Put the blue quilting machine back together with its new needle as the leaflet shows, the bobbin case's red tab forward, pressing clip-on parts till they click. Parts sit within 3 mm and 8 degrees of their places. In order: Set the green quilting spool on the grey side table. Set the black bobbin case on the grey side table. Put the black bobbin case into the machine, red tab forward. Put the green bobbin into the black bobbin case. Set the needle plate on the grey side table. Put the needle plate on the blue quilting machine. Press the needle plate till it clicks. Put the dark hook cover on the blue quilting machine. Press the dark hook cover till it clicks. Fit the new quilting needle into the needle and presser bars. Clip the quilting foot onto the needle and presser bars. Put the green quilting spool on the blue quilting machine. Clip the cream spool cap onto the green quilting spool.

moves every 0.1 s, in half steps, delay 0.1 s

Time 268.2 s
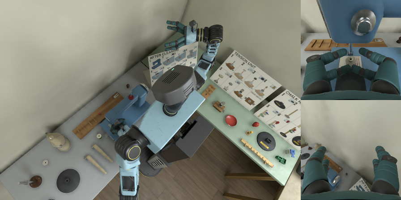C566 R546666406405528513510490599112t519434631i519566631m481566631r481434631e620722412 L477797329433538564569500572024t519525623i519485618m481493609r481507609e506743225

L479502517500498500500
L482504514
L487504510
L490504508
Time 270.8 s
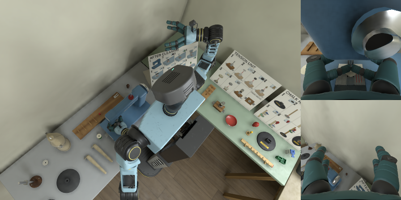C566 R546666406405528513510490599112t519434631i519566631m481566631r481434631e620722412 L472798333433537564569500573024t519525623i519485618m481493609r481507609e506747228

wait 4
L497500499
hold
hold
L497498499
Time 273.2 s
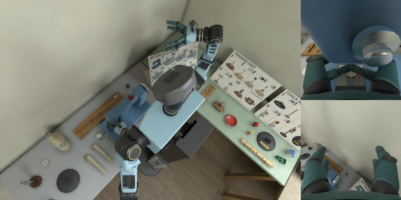C566 R546666406405528513510490599112t519434631i519566631m481566631r481434631e620722412 L471796333433537564569500573034t519531627i519481621m481493609r481507609e506746228

hold
L499500498503500501500
L499500498506500504500
L500500500507500506500
L500500500507500506500t500504501i500498501
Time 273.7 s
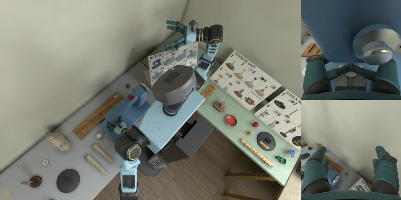C566 R546666406405528513510490599112t519434631i519566631m481566631r481434631e620722412 L471796333432535564569500573037t519533628i519480622m481493609r481507609e506746228

hold
Li500498501
Lt500503501i500498501
hold
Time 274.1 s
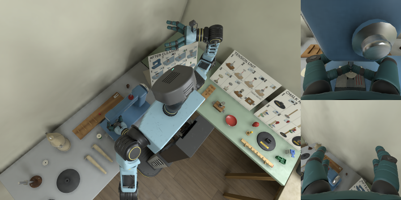C566 R546666406405528513510490599112t519434631i519566631m481566631r481434631e620722412 L471796334431532565569499573042t519537629i519478623m481493609r481507609e506747228

Lt500503501i500498501
Lt500503501
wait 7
L501502497
hold
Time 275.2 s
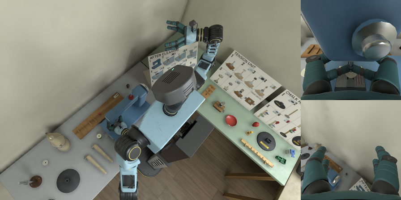C566 R546666406405528513510490599112t519434631i519566631m481566631r481434631e620722412 L471796334431532565569500573049t519541630i519476624m481493609r481507609e505747228

hold
L499500498
hold
hold
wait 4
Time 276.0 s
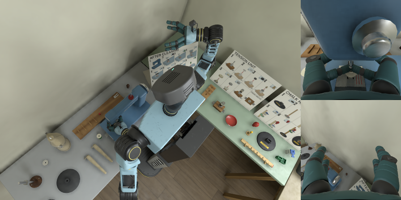C566 R546666406405528513510490599112t519434631i519566631m481566631r481434631e620722412 L471797333431532565569500573049t519541630i519476624m481493609r481507609e505747228

hold
hold
L499502498
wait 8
Lt500500497i500491497m500500501r500501500
Lt500491487i500497487m500500501r500500501
Lt500487482m500499500r500499500
Lt500488485i500502489m500500499r500499500
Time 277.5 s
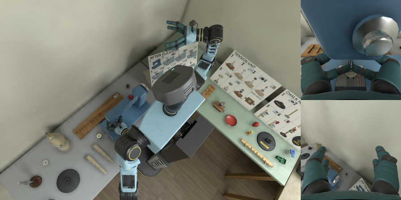C566 R546666406405528513510490599112t519434631i519566631m481566631r481434631e620722412 L471797333431532565569500573047t519536624i519473618m481493610r481508610e505747228

Lt500492489i500505493
Lt500497497i500498500m500501499r500499499
Lt500497499i500503499m500493501r500507500
Lt500496499i500502499m500482500r500518499
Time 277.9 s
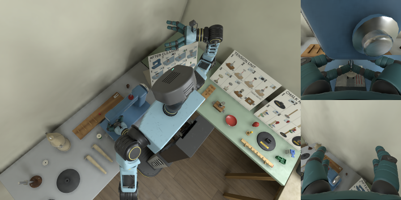C566 R546666406405528513510490599112t519434631i519566631m481566631r481434631e620722412 L471797333431532565569500573035t519526611i519475611m481492609r481508610e505747228

Lm500483499r500518499
Lm500490499r500510499
Lm500498499r500502499
Li500501500m500501500r500499500
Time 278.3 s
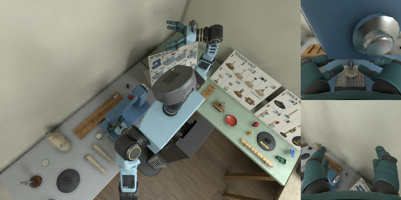C566 R546666406405528513510490599112t519434631i519566631m481566631r481434631e620722412 L471797333431532565569500573028t519522609i519478609m481477609r481523609e505747228

hold
hold
Lr500499500
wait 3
L498508501501498502500
L497516503501494502500
L495522504503490503500
L493522505503488501500
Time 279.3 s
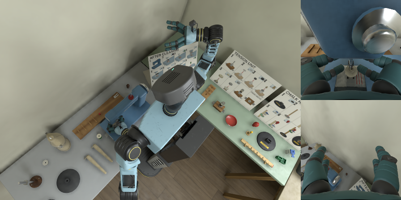C566 R546666406405528513510490599112t519434631i519566631m481566631r481434631e620722412 L471798334431532565568500573028t519522609i519478609m481478609r481522609e506747229

L495518504
L496514502
L498512501
L497510499
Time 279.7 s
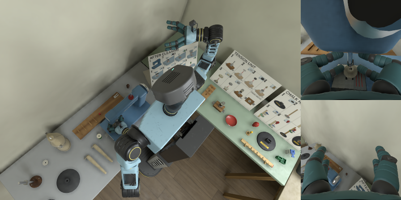C566 R546666406405528513510490599112t519434631i519566631m481566631r481434631e620722412 L470801335427530561564499577028t519522609i519478609m481478609r481522609e508750232

hold
L499504498
hold
hold
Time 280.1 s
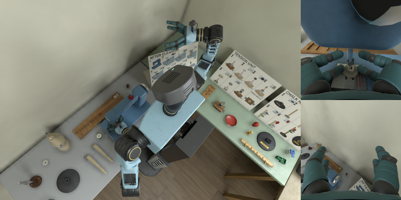C566 R546666406405528513510490599112t519434631i519566631m481566631r481434631e620722412 L470802335427531561564499577028t519522609i519478609m481478609r481522609e508750233

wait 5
Lt500495500i500505500m500505500r500496500
L499498498i500510500m500511500r500490500
Lt500495500i500505500
Lt500495500i500505500m500505500r500495500
Lt500495500i500504500m500503500r500496500
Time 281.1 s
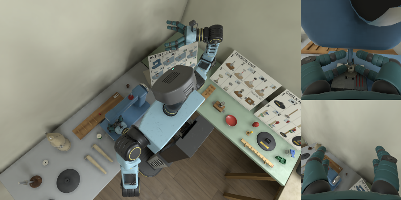C566 R546666406405528513510490599112t519434631i519566631m481566631r481434631e620722412 L470802335427531561564499577017t519517609i519485609m481485609r481515609e508750233

Lt500498498i500504498m500503498r500497498
Lt500496495i500509493m500510493r500491493
Lt500493493i500513489m500515488r500485488
hold
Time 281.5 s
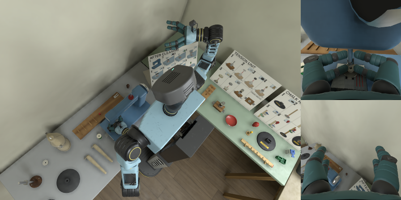C566 R546666406405528513510490599112t519434631i519566631m481566631r481434631e620722412 L470802335427531561564499577006t519512606i519490607m481488608r481513608e508750233

L502500499t500496498i500508494m500513490r500488491
L502500499499500503500t500498499i500506496m500512491r500489493
Li500505496m500511492r500490493
L502500499i500505496
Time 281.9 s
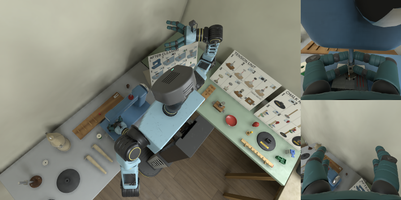C566 R546666406405528513510490599112t519434631i519566631m481566631r481434631e620722412 L470802334427530561564500577002t519510605i519492606m481488608r481512607e508750233

L502500499500500500500t500499499m500510492r500491493
Li500505496r500491494
hold
hold
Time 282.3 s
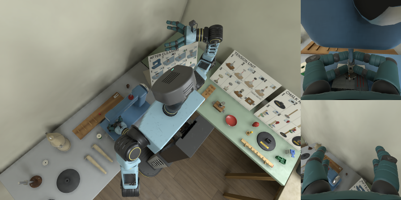C566 R546666406405528513510490599112t519434631i519566631m481566631r481434631e620722412 L470802334427530561564500577003t519510605i519492606m481488608r481512607e508750233

Lt500503502i500489506
Lt500505503i500489504
Lt500511511i500486507
Lt500508511i500486506
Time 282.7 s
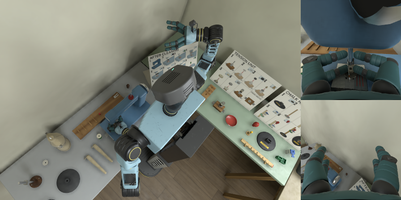C566 R546666406405528513510490599112t519434631i519566631m481566631r481434631e620722412 L470802335427530561564500577014t519514608i519484610m481488608r481512607e508750233

Lt500506509i500493505
Lt500507508i500496504
Lt500508508i500498504
Lt500509507i500498504
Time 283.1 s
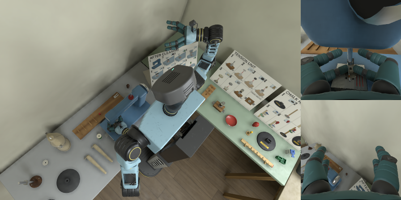C566 R546666406405528513510490599112t519434631i519566631m481566631r481434631e620722412 L470802335427530561564500577033t519524621i519475615m481488608r481512607e508750233

hold
hold
hold
hold
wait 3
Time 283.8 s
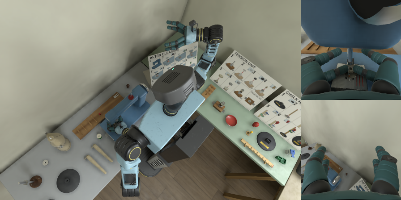C566 R546666406405528513510490599112t519434631i519566631m481566631r481434631e620722412 L470802335427530561564500577042t519531626i519473619m481488608r481512607e508750233

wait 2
L501500497
L503500497
L504498494
L504498494
L504498494
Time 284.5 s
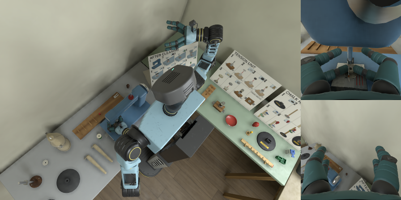C566 R546666406405528513510490599112t519434631i519566631m481566631r481434631e620722412 L471802334427530561564500577042t519531626i519473619m481488608r481512607e508750233

L504500494
L504498494
L504498494
L504498494
